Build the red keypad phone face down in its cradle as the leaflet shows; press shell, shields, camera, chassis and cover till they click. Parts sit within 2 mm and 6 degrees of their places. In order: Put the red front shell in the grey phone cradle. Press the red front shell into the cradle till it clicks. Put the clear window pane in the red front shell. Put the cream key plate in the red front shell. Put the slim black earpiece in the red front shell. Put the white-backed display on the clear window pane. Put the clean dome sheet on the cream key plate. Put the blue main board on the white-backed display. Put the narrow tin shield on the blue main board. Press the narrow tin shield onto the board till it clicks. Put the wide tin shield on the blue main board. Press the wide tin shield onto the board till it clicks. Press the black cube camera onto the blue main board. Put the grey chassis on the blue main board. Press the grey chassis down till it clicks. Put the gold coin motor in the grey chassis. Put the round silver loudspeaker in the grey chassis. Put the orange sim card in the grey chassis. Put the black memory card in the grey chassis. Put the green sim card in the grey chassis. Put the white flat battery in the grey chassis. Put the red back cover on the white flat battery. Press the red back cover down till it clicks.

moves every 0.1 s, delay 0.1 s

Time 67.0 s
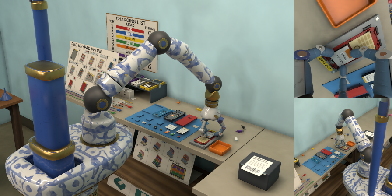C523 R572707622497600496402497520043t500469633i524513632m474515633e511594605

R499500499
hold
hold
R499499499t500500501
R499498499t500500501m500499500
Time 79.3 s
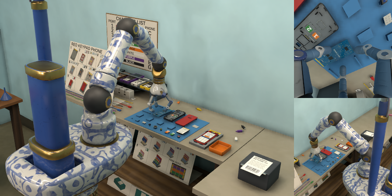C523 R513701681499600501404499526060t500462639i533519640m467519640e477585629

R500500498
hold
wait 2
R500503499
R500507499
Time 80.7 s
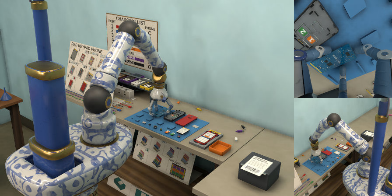C523 R514707681499600501404499526060t500462639i533519640m467519640e479589631

R499500499
Re499505506
hold
hold
R499500499
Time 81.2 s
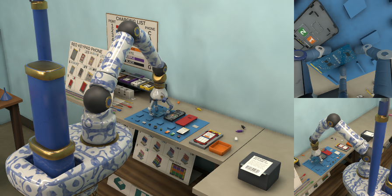C523 R514708681499600501404499526060t500462639i533519640m467519640e478589632

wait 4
R499501499t500502500i498499500m502499500
R499502499t500504499i495498499m505498499
R499502499t500503496i497499496m503499496
R499501499t500501499i498499499m502499499
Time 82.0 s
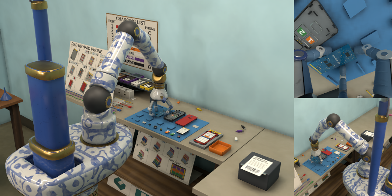C523 R514708681499600501404499526055t500465639i530518639m469518639e478589632

Rt500502500i498499500m502498500
Rt500502500i498499500m503498500
hold
hold
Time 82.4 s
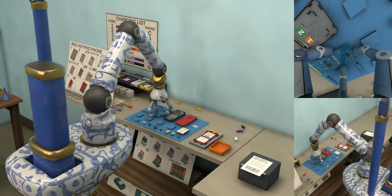C523 R513708681499600501404499526050t500466637i528516637m472517637e478589632

Rt500502498i498499498m502498498
hold
Rt500502499
Rt500502499
Rm502498498
R500500499t500502499
R499499499i499499498
Rt500502498
Ri499499498m502498498
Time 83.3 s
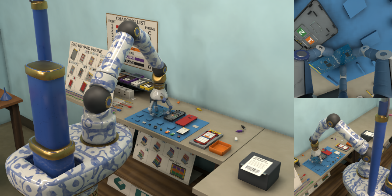C523 R513708681499600501404499526047t500467635i526516635m473516635e478589632

R500499500
Ri498499499
hold
hold
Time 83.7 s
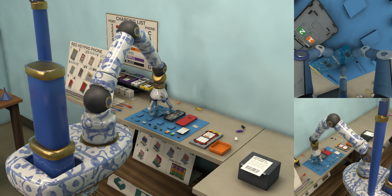C523 R514708681499600501404499526047t500467634i527516634m473516635e478589632

R499495499t500504498i497498498m504497498
R500490498
R502486494
R507485488
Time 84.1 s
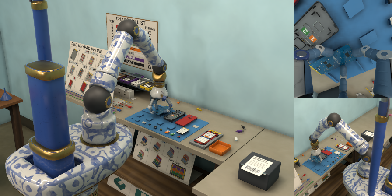C523 R514704680499600501404499526047t500468634i527516634m473516634e478587630

R515488476
R522495466500499500500
R525498460
R527499458500499500500
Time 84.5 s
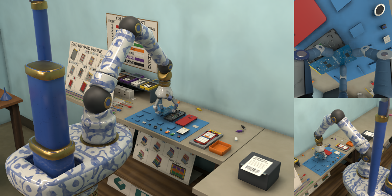C523 R523701668499600502403499525047t500468634i527516634m473516634e482582622

R528500457499498500500
R528500457e517502487
R528500457500499500500e517502487
R527501458500499500500
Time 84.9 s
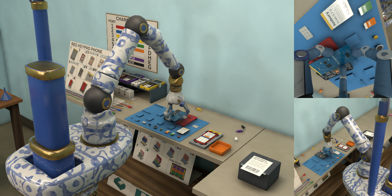C523 R536701649499600501403499523047t500468634i527516634m473516634e489580614

R528501457500499500500
R528500457499499500500
R527500457499499500500
R527501458500499499500
